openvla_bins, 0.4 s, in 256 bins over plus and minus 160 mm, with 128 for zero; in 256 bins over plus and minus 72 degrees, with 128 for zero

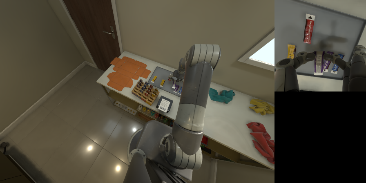R 410 -116 985, 9 39 92, 95 25 -20, 23, tips 0 -26 158, 30 114 166, 0 19 160, -30 114 166. Base. Camera 1658, 0 -50 -87

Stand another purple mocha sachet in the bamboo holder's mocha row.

148 110 113 159 126 109 13 128 128 128 128 128 128 128 128 128 128 128 128 128 128 128
